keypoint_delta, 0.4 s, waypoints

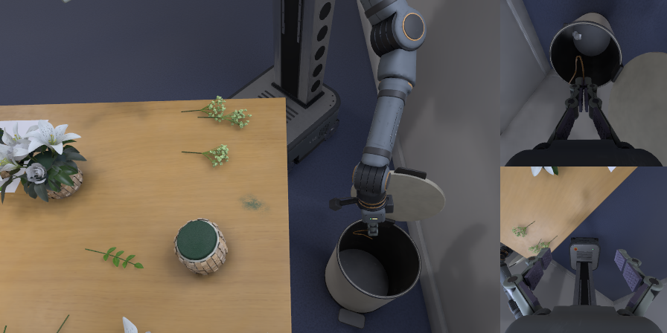R -378 300 579, 0 100 0, -68 0 73, 106. L 261 852 306, 21 96 -17, 11 15 98, 0. Camera 1354, -7 85 52, 100 8 0

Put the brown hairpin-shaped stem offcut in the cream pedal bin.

R500500500 L532575504511495485511495494
